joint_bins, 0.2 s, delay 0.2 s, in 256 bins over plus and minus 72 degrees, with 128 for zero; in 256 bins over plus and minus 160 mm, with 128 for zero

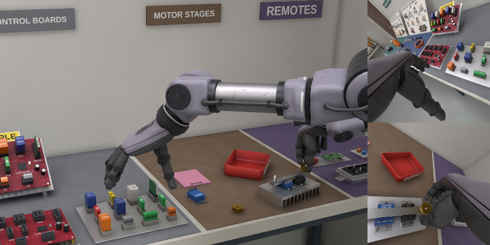R joints -21 7 91 -32 -65 92, 280 -414 941, 1 1 -100, 24 -97 -1, 36, tips 15 21 124, 23 72 126, 5 72 125, -11 40 66, -27 38 59. L joints 30 -17 54 157 49 -167, 622 -17 1036, 0 0 -100, -100 0 0, 96, tips 15 12 123, 26 -105 124, 5 -106 125, -16 -106 122, -40 -102 103. Torso joints 739. Base. Camera 386 926 1483, 16 -94 -32, -99 -17 2

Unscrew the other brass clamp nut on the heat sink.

140 130 119 143 104 160 95 128 128 128 128 128 128 128 128 128 128 128 128 128 128 128 128 128 128 128 128 128 255 128 128 128 128 128 128 128 128 128 128 128 128 128 128 128 128 128 128 128
